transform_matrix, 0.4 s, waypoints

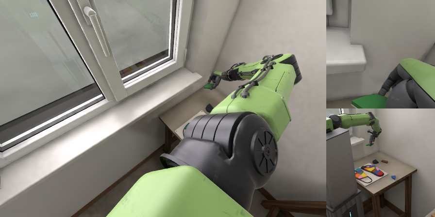R 266 -718 191, 19 26 -95, 72 -69 -5, 22, tips 15 20 124, 15 71 125, 7 43 71, -10 40 63. Base. Head -49 56. Camera 97 -55 810, 37 -43 -82, -75 -66 0
matrix: 0.665 0.722 0.191 0.266 0.674 -0.691 0.263 -0.718 0.322 -0.046 -0.946 0.191; gripper: 0.022; thumb: 0.015 0.020 0.124; index: 0.015 0.071 0.125; middle: 0.007 0.043 0.071; ring: -0.010 0.040 0.063
base: 0.000 0.000 0.000
head: -0.851 0.969

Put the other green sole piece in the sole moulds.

matrix: 0.868 0.452 0.205 0.213 0.398 -0.881 0.257 -0.627 0.297 -0.141 -0.944 0.089; gripper: 0.019; thumb: 0.015 0.022 0.124; index: 0.015 0.069 0.125
